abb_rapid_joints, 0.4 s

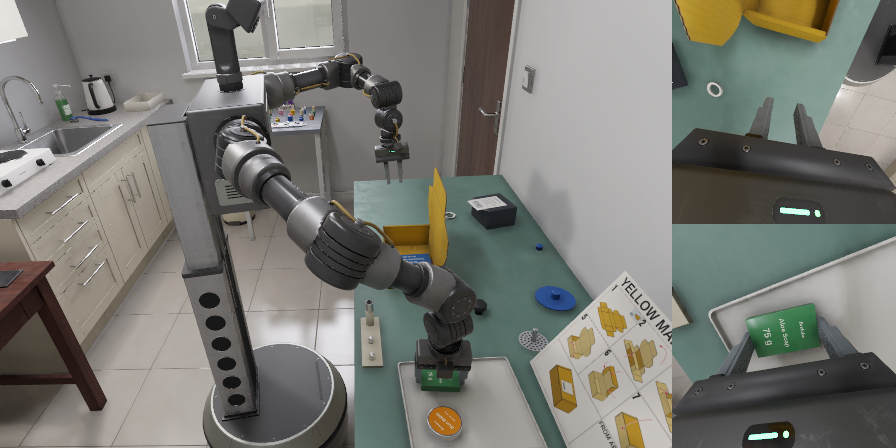R joints 74 66 -111 79 -48 10 29, 445 -535 20, 5 20 -98, 97 -25 0, 84. L joints 96 26 -103 104 -72 0 67, 523 155 199, 7 -10 -99, -98 18 -9, 30. Torso joints 812. Base. Camera 169 -1180 829, 9 86 -50, 99 -14 -7
T_ROB_R: MoveAbsJ [74.3,66.3,-111.1,79.5,-48.5,10.4,29.2], vmax, fine, tool0;
T_ROB_R: g_MoveTo 84.0;
T_ROB_L: MoveAbsJ [95.8,26.2,-102.9,104.0,-72.1,-0.1,67.1], vmax, fine, tool0;
T_ROB_L: g_MoveTo 29.8;
Set_torso [811.8];
Set_base [0.0,0.0,0.0];

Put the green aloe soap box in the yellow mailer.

T_ROB_R: MoveAbsJ [84.7,70.4,-111.9,90.5,-56.7,7.9,34.7], vmax, fine, tool0;
T_ROB_R: g_MoveTo 74.1;
T_ROB_L: MoveAbsJ [96.0,26.3,-102.7,104.1,-72.3,0.2,67.1], vmax, fine, tool0;
Set_torso [809.7];
Set_base [-0.1,0.0,0.0];
